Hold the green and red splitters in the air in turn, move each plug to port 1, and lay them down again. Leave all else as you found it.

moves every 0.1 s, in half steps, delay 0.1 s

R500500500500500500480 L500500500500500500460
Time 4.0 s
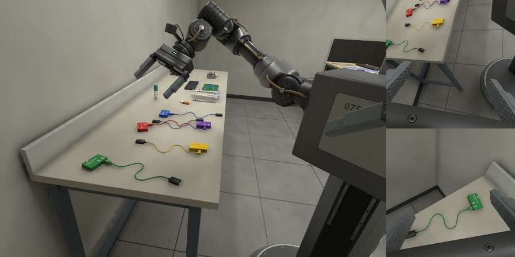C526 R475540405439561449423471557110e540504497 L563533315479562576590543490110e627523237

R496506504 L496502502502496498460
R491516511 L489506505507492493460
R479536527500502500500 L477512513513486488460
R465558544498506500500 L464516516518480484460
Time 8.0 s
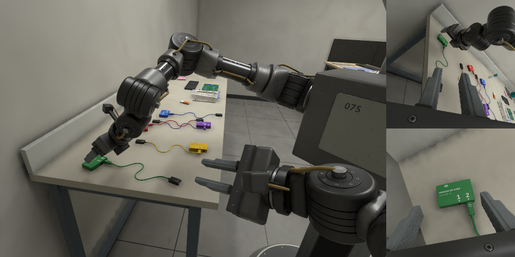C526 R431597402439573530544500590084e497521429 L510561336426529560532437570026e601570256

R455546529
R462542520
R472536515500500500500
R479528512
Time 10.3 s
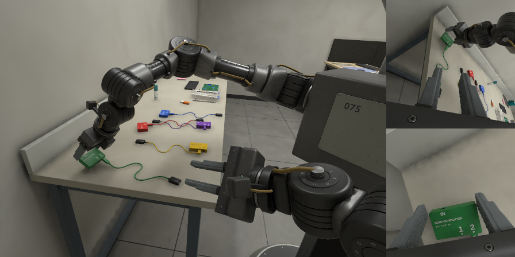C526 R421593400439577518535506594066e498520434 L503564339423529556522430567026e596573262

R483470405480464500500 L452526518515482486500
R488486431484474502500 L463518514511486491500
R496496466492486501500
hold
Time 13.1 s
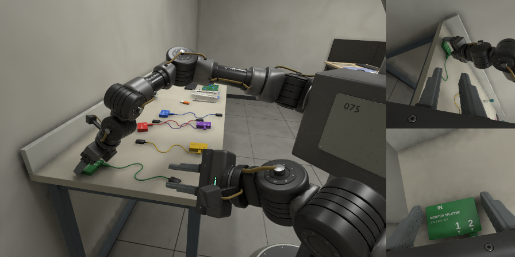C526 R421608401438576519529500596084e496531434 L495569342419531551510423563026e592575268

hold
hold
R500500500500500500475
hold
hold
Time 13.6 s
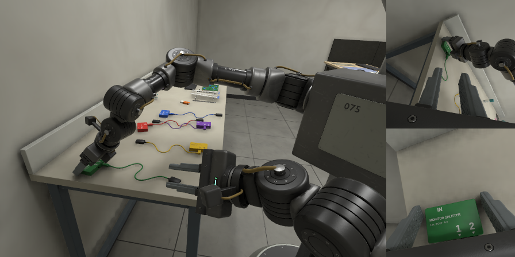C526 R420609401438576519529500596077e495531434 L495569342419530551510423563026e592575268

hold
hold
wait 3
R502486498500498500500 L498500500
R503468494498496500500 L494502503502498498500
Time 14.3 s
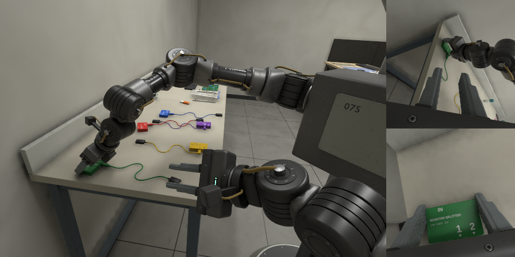C526 R420608401438576518529500596069e496531434 L495569342419531551510423563026e592575268

R504440481496494500500 L487506506506494495500
R504420467492490501500 L481510508507492493500
R497414442486482500500 L475516511509490493500
R493426422482474500500 L469518512509488493500
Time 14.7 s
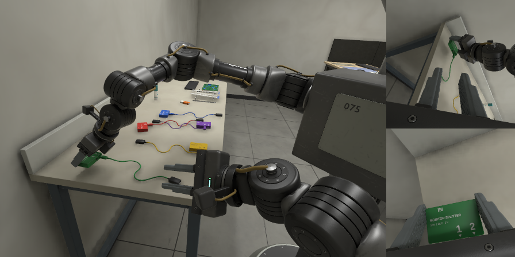C526 R421595395437577510522505598069e497524436 L492571343418531548504420560026e590576271

R487448405478468500500 L465520514511486491500
R491470398476464501500 L461518514511486489500
R503484399476464499500 L462520516511486489500
R521488403476464501500e499506512 L460522517511486491500
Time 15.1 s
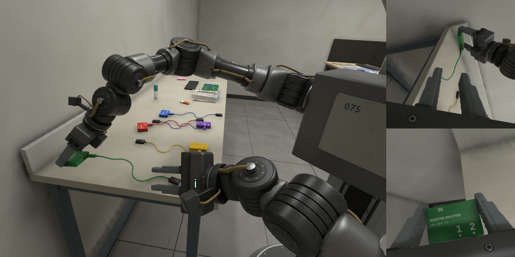C526 R419587376438577485500519598069e497523436 L484575346416534543493416554026e586577278

R542488409476466501500e503504524 L460522517511488493500
R561488413476466501500e504508534 L460520517509488493500
R575488415476466499500e504510536 L462520516507490493500
R586490420476464499500 L464520516505492493500
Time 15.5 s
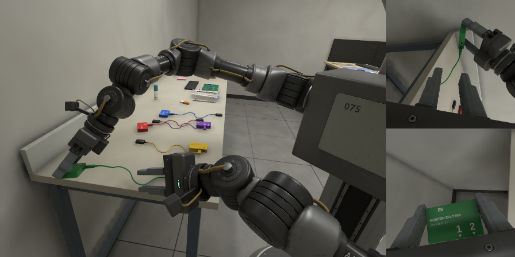C526 R430585359444572460479534592069e498524441 L476579349415536539485413547026e583577286

R590488425476466499500 L463518514506494495500
R587490434478470498500 L467514514
R569492450484478498500 L471512513502498500500
R547496469490484499500 L477510511
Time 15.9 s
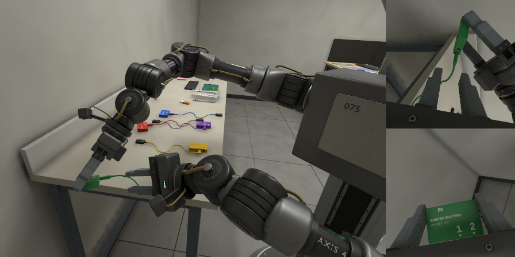C526 R445583347454565440462546580069e498527446 L470582352415536538482412544026e580576292

R524498485 L483506506
R509500495 L491502505
L496500502
hold
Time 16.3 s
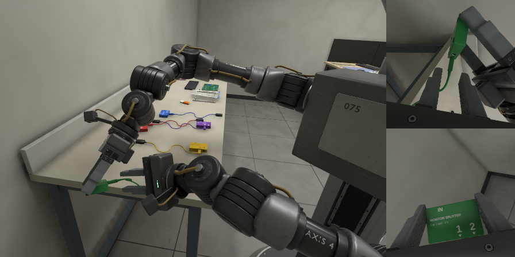C526 R448583345456564437459548578069e498528447 L467583353415536538482412544026e579575295

hold
L490504503500500500491
L479508508
L470512516
L468514518
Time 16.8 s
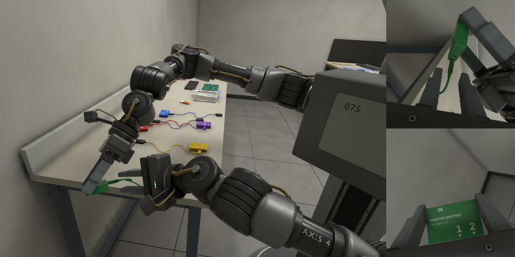C526 R449583345456564437459548578069e498528447 L464584354415536538482412544017e577573298

L469514514
L475510509500498500500
L487504506
hold
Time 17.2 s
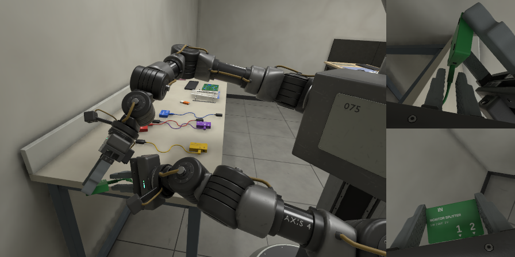C526 R448583345456564437459548578069e498528447 L459587357415537537482412544017e575570305

hold
L502500500500500500483
hold
hold
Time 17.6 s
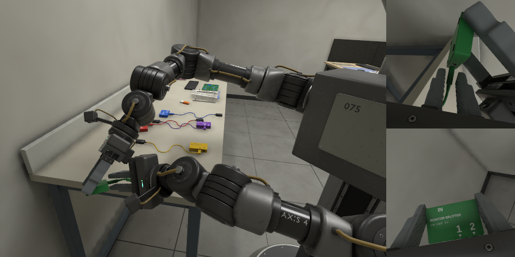C526 R449583345456564437459548578069e498528447 L459587357415536537482412544017e575570305

hold
hold
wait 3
L506500501
L511500505
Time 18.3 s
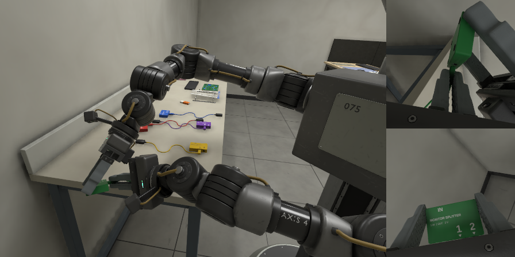C526 R449583345456564437459548578069e498528447 L459587357415537537482412544006e575571305

L517500508
L519498510
L524498513
L525498511
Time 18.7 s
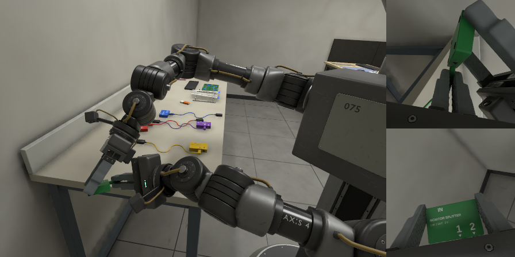C526 R449583345457565438460548578069e498528447 L461587358414536536481412544006e576573303

L518498500
L511494491
L504490483
L500490480
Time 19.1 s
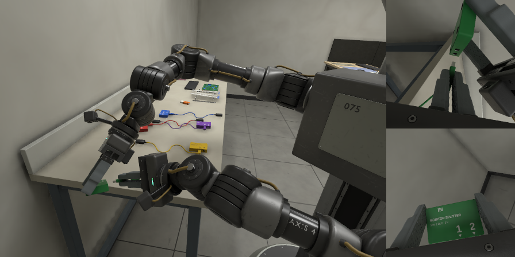C526 R448583345456564437459548578069e498528447 L464586358415536537482412544006e577574300

L494492483
L491496489
L491498495
L496498498
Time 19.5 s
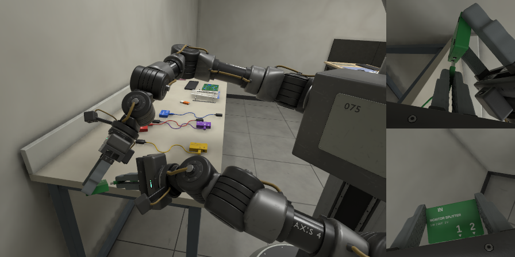C526 R449583345456564437459548578069e498528447 L463585355415537537482412544006e577573300

L498498498
hold
hold
hold
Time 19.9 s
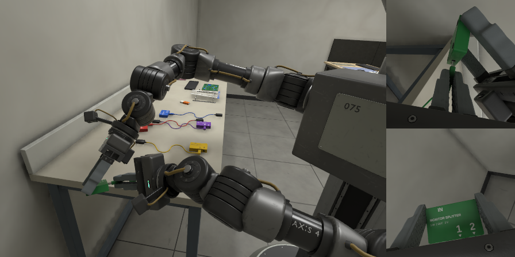C526 R448583345456564437459548578069e498528447 L462585355415537537482412544006e576572300

hold
L500500498
L500500496
L498500496
L496498496
L493500495498500500500
hold
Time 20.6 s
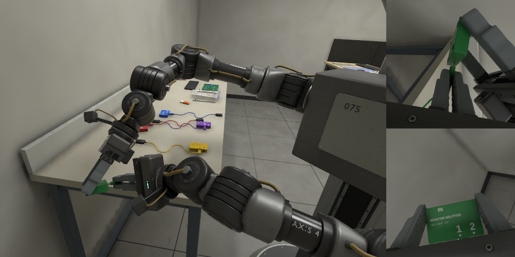C526 R448583345456564437459548578069e498528447 L462585354415537537482412544006e576572300

L496500496
hold
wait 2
L491498493498498500500
L485498490496498500500
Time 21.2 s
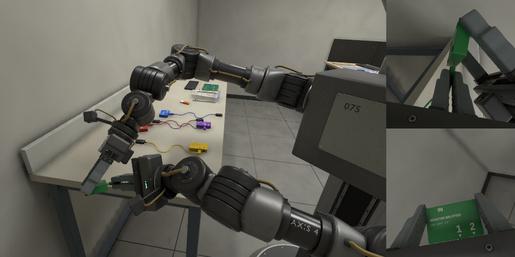C526 R448583345456564437459548578069e498528447 L461585354415537537482413545006e576571300

L480498486498498502500
L480498484500496504500
L480498482
L480498484498496502500
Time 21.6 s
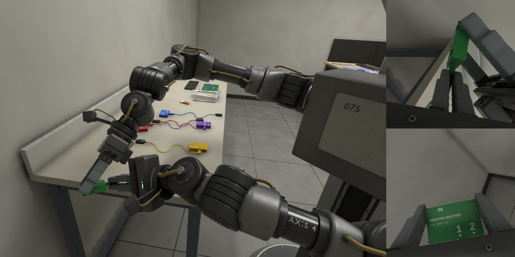C526 R447582344455563437459548578069e498528447 L459584353415536537483413546006e575569301

L482498484498496502500
L487498487
L497500492500494500500
L506500497502496500500
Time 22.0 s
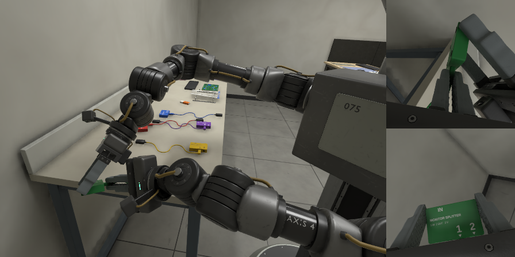C526 R447582344454563437459548578069e498528447 L458584353415536537483413546006e575569301

R515502504 L512500503
L515500506504498500500
L513500507
hold
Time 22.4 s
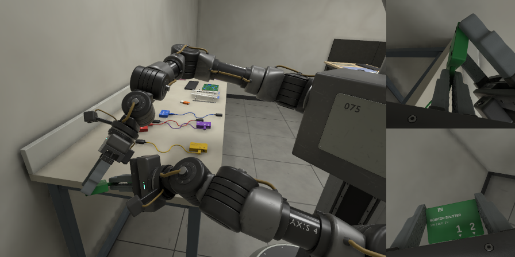C526 R449583345456564437459548578069e498528447 L461585353414536537482412544006e576571300

hold
hold
L500500500
L498500500500502500514
L498500498
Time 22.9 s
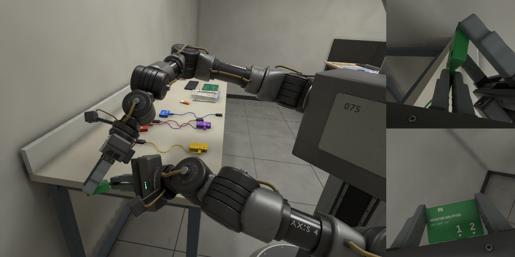C526 R449583345456564437459548578069e498528447 L461585354414536537482412544006e576571300

hold
hold
L502498500
L510494497
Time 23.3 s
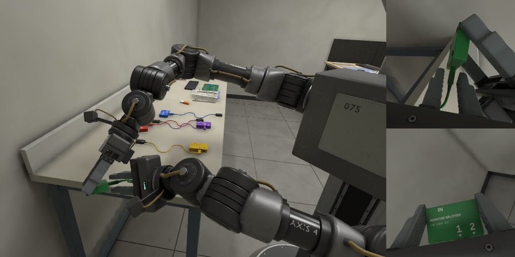C526 R449583345456564437459548578069e498528447 L460585353415536537482412544020e576571300

L523490491
L542482481
R500498500 L560476477
R491498509502504500500 L575472490500506496500
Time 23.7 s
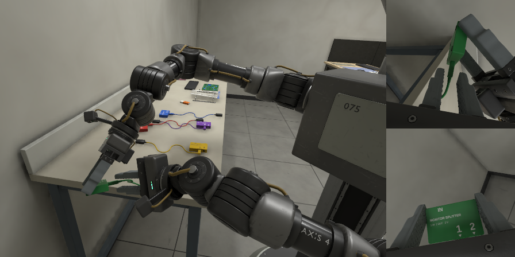C526 R448583345456564437459548578069e498528447 L467582351414536537482412544020e579574293

R478498523506510499500 L586472512497512494506
R457498545512520499500e504482498 L591470540495520492500
R439498565516528498500e503474490 L594474562493524491500
R430498576518534498500 L595474574492528487500
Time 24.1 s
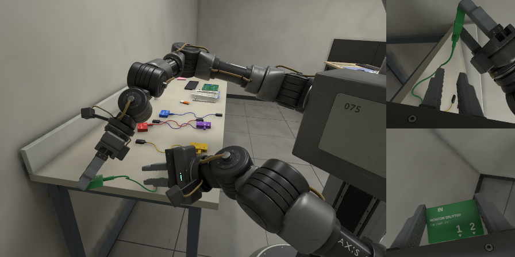C526 R441583352450568447468543585069e498526446 L484576356420541545483414548026e582575286

R429498582520538500500 L597474578490528487500
R435500584522538500500 L597474576492528487500
R439498585522536500500 L599476575492528487500
R447496586522536498500 L599476575492530487500e481452514
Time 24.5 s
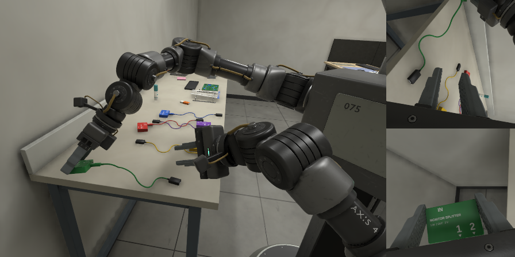C526 R428583368441574469490531595069e498522443 L503572371433549555486418555026e579569289

R454496588522538498500 L599474575490530487500e480424504
R464496589522538500500 L601474575490530487500e482408500
R472496590522538500500 L599476571490528487500e484406504
R484494590522538500500 L592478566492526487500e487416513
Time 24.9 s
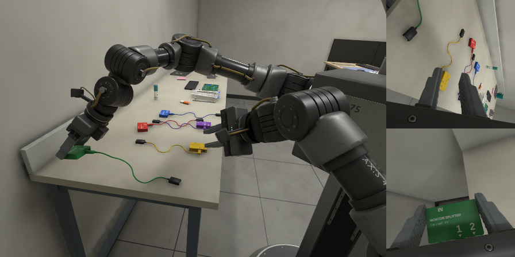C526 R420582385437578495514518597069e498519438 L521567385448557563491422562026e576554289

R494496591522538498500 L583480561495524489500e492420515
R502506592522536500500e500492484 L564484547495518491500e494442515
R508522588522536498500e500504480 L544490531497512494500e496466515
R508550572518530498500 L522494516498508496500
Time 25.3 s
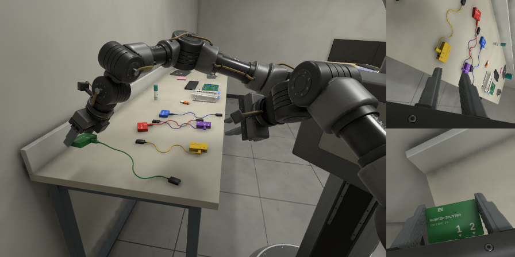C526 R420583402440577521537505593069e498518434 L534564394459562567494425566026e574543292

R508576549514522498500
R505594524
R504596504502500500500
R505580493
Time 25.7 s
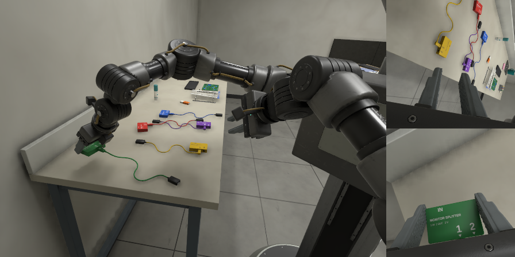C526 R420599409443576531546499589069e496527432 L534564395461563567494425566026e574542293

R505556493
R504534496498498500500
R502522498498498500515
R500510500
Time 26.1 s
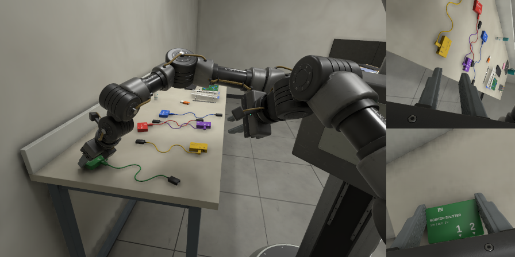C526 R421608408442576529545500589069e495532432 L534564395461563567494425566026e574542293

R500504500
hold
hold
hold
R506488497502500502500
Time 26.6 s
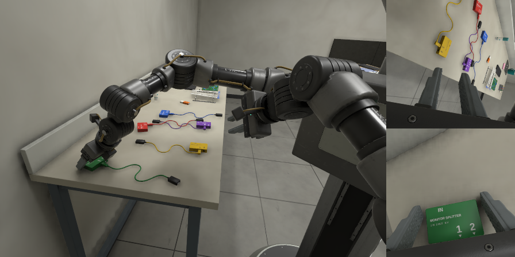C526 R421609408442576529544500590084e495532432 L535564395461563567494425566026e574542293

R515474494503500506500
R531448490505498509500
R548430497506496513500e511452525 L502500500
R563424519506488515500
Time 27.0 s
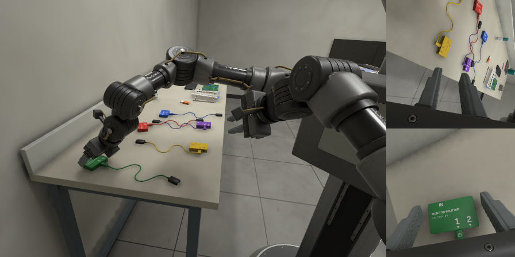C526 R426600407437572530543500590084e496527434 L534564395461563568494425566026e574542293

R572434546506480513460e525454596
R571456575505474509460e535472633
R567478591503470506460e547496654
R564496600502468502464
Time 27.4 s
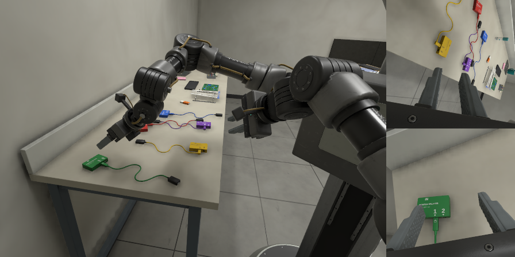C526 R439591418428566521529500596064e502521457 L535564395461562568494425566026e574542293

R564500602500468502500
R564502600500470500500
R565502597500470500500
R567504593500472498500
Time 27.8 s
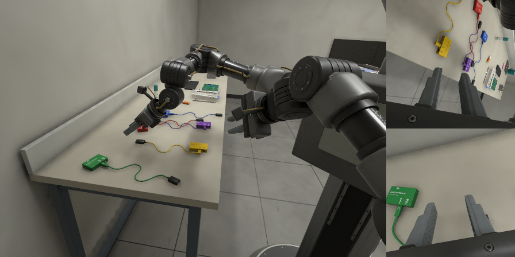C526 R451591438425566506508500600042e520535491 L535564395461563567494425566026e574542293

R571504593500474496500e636622620
R575504590501476494500e635604591
R579502592503478494500e637572573
R580502588503480492500e633544559
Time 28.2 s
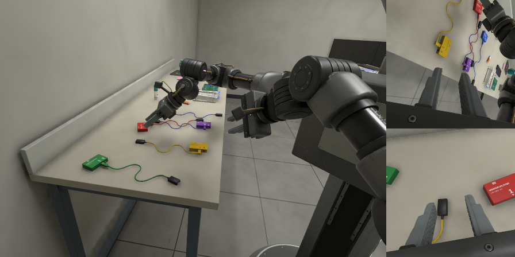C526 R465592455427568494491500600042e546556511 L534564395461563567494425566026e574542293

R584502587503484490500e635516553
R586504587503486488500e634492543
R590504584502486486500e633470535
R590502580502486486500e630454526
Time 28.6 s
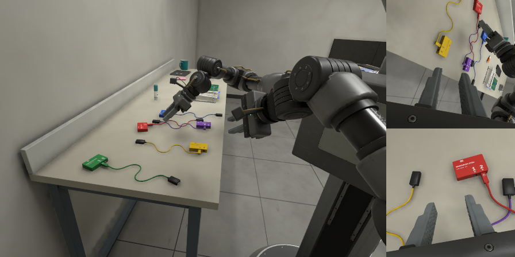C526 R481592472433573488481499598042e571556520 L535564395461563568494425566026e574542293

R594502582502488486500
R594502580502490484500e616462507
R596506580502492484500e609460500
R595506576504492481500e594458495
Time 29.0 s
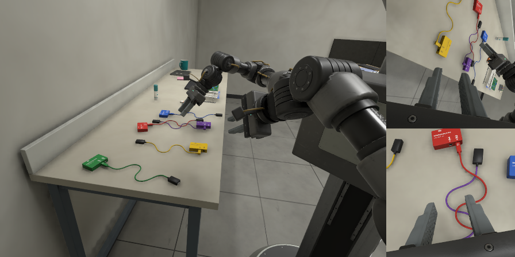C526 R499593488442580485474499596042e594548522 L535564395461563567494425566026e574542293

R597504576504494481500e588468492
R592504570504494483500
R584504565504496485500
R564504547503496488500
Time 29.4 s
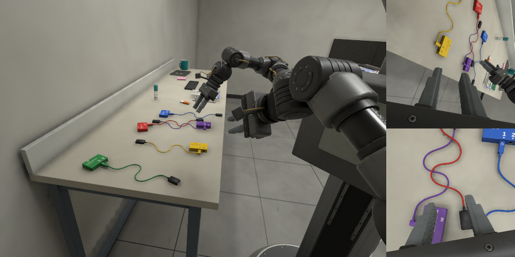C526 R517594502451586485470500595042e610542520 L535564395461563567494425566026e574542293

R542502532503496492500e527474491
R520502514502498496500e513480494
R507500505
hold
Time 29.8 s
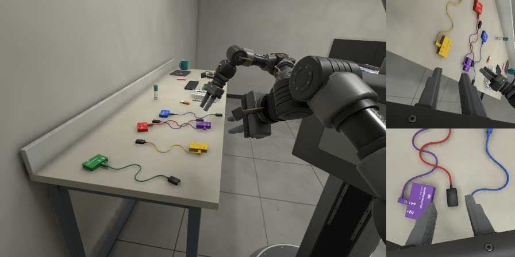C526 R522594506455588485468500595042e614539518 L535564395461563567494425566026e574542293

hold
R500500500
R500502500500500500489
R498510498500502500500
R496522496500504500500
R489540495500508500500
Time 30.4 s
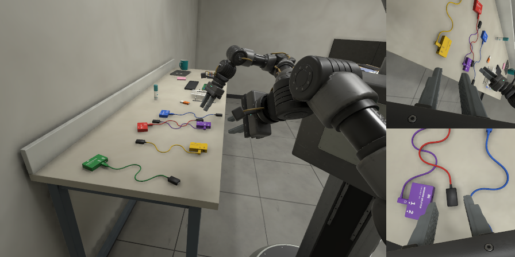C526 R522595506455588485469500595031e614540519 L535564395461563567494425566026e574542293

R487552495500510500500
R485552496500510500500
R488544497
R492534497
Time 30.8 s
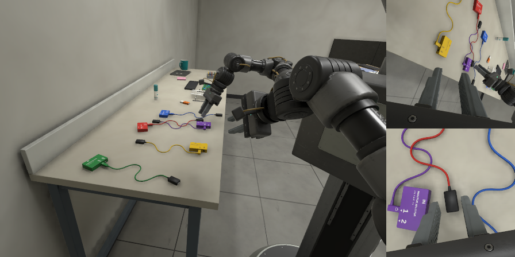C526 R519604505454588488475500597031e611546519 L535564395461563567494425566026e574542293

R494524497
R496512498
hold
R500500500
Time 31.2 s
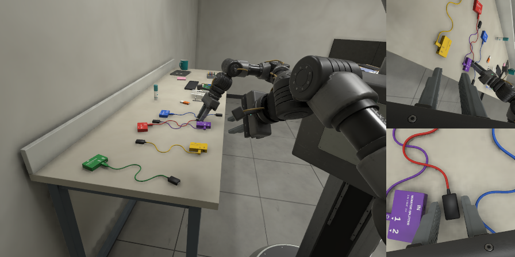C526 R518609505454588488475500597031e610548519 L535564395461563567494425566026e574542293

R502500500500500500482
hold
hold
hold
hold
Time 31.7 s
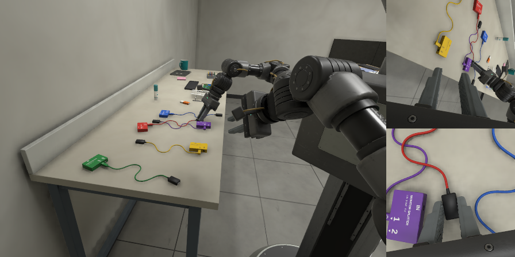C526 R518609505454588488475500597020e611548519 L535564395461563567494425566026e574542293

hold
R500498500500500500492
hold
hold
R500500498
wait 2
R500486498
R500468496
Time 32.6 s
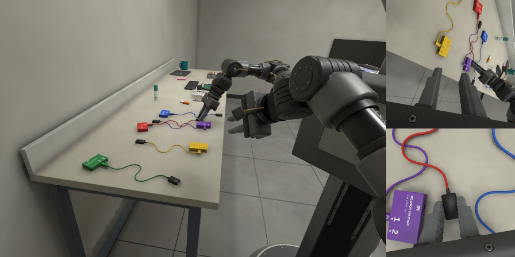C526 R518608505454588488475500597020e610547519 L535564395461563567494425566026e574542293

R499440490500496500500e496466502
R498424478500490500500e490458501
R494426450500480500500e480458502
R489448421500470500500e466468504
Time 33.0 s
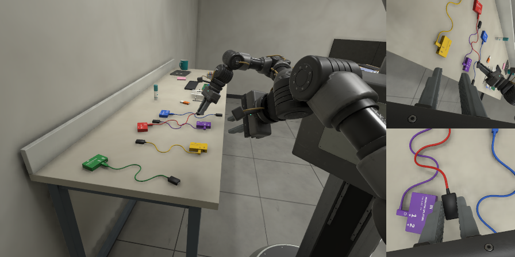C526 R518595501455588486469500595020e609540520 L535564395461563567494425566026e574542293

R485474399500462500500e455482507
R484496391500458498500e443494510
R485508389500456500500e437506509
R488516393498458500500
